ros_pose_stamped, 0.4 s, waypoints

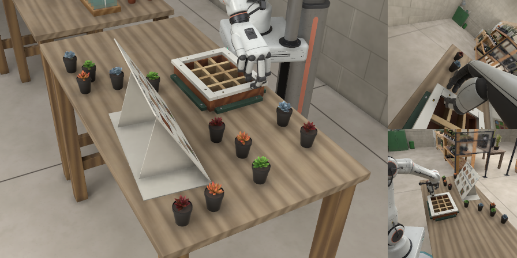R 187 529 77, 2 2 -100, -33 94 1, 26, tips 22 40 177, 34 87 178, 9 88 178, -14 61 79, -31 60 72. Base. Camera 580 1884 914, -11 -79 -60, -99 13 1
pose: {position: {x: 0.1868, y: 0.5289, z: 0.0766}, orientation: {x: -0.166, y: 0.986, z: 0.007, w: 0.009}}
gripper: {position: 0.0261}
thumb: {thumb_x: 0.0218, thumb_y: 0.0401, thumb_z: 0.1771}
index: {index_x: 0.0339, index_y: 0.0873, index_z: 0.1779}
middle: {middle_x: 0.0089, middle_y: 0.0877, middle_z: 0.1781}
ring: {ring_x: -0.0141, ring_y: 0.0606, ring_z: 0.0794}
little: {little_x: -0.0313, little_y: 0.0597, little_z: 0.0719}
base: {forward: 0.0000, left: 0.0000, turn_left: 0.000}

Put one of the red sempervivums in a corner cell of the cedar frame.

pose: {position: {x: 0.1861, y: 0.5288, z: 0.0939}, orientation: {x: -0.166, y: 0.986, z: 0.007, w: 0.009}}
gripper: {position: 0.0509}
thumb: {thumb_x: 0.0217, thumb_y: 0.0290, thumb_z: 0.1771}
index: {index_x: 0.0339, index_y: 0.1028, index_z: 0.1779}
middle: {middle_x: 0.0090, middle_y: 0.1033, middle_z: 0.1782}
ring: {ring_x: -0.0141, ring_y: 0.0574, ring_z: 0.0878}
little: {little_x: -0.0304, little_y: 0.0565, little_z: 0.0793}
base: {forward: -0.0001, left: 0.0000, turn_left: 0.000}
